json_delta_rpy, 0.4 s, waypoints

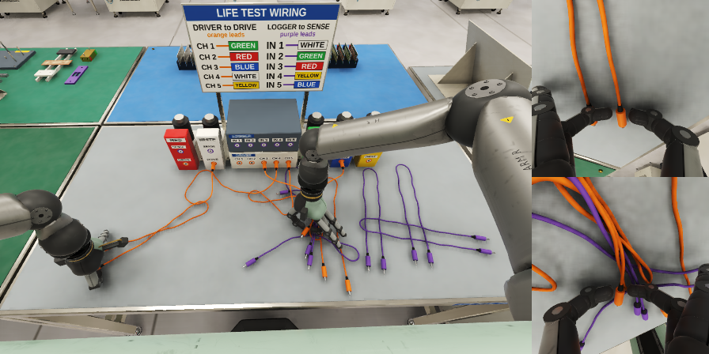R 436 -141 7, -26 -3 -97, -48 -86 16, 17, tips 0 -18 129, 23 103 129, 0 16 130, -23 102 129. L 343 462 3, 2 24 -97, -93 -34 -10, 20, tips 0 20 129, 23 -99 133, 0 -18 131, -23 -102 129. Base. Head -2 53. Camera 128 -1 697, 60 -2 -80, -3 -100 0

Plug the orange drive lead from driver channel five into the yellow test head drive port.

{"right": {"position": {"x": 0.1, "y": 0.2, "z": -0.3}, "grip": 0.03, "thumb": {"thumb_x": 0.0, "thumb_y": 5.7, "thumb_z": 0.0}, "index": {"index_x": 0.0, "index_y": -0.1, "index_z": 0.1}, "middle": {"middle_x": 0.0, "middle_y": -6.9, "middle_z": 0.0}, "ring": {"ring_x": 0.0, "ring_y": -0.4, "ring_z": 0.4}}, "left": {"position": {"x": 0.5, "y": 0.0, "z": -1.1}, "rotation": {"roll": -0.4, "pitch": 0.4, "yaw": 0.1}, "grip": 0.06, "thumb": {"thumb_x": 0.0, "thumb_y": -5.5, "thumb_z": 0.1}, "index": {"index_x": 0.0, "index_y": -3.6, "index_z": -3.5}, "middle": {"middle_x": 0.0, "middle_y": 8.0, "middle_z": 0.0}, "ring": {"ring_x": 0.0, "ring_y": 0.5, "ring_z": 0.6}}, "base": {"forward": -0.2, "left": 0.3, "turn_left": 0.0}}
